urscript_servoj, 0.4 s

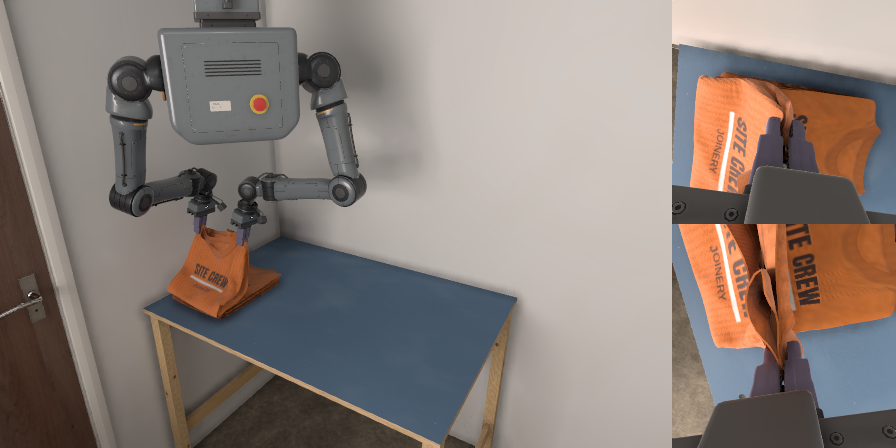R joints -11 15 -44 107 -19 -73 25, 258 0 247, 14 21 -97, 65 -75 -7, 8. L joints 7 14 -35 91 -10 -88 85, 428 147 246, 14 21 -97, 65 -75 -7, 8. Torso joints 779. Base. Camera -1261 83 892, 89 -26 -37, -28 -96 -1
servoj([-0.1947, 0.2656, -0.7627, 1.8687, -0.3396, -1.2776, 0.4365]) # right
rq_move(234) # right
servoj([0.1159, 0.2380, -0.6122, 1.5803, -0.1723, -1.5395, 1.4831]) # left
rq_move(232) # left
set_torso([0.779])
set_base([0.000, 0.000, 0.0000])

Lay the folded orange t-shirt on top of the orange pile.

servoj([-0.1956, 0.2646, -0.7583, 1.8693, -0.3428, -1.2777, 0.4351]) # right
rq_move(236) # right
servoj([0.1190, 0.2366, -0.6133, 1.5779, -0.1720, -1.5401, 1.4835]) # left
rq_move(238) # left
set_base([0.015, -0.016, 0.0001])
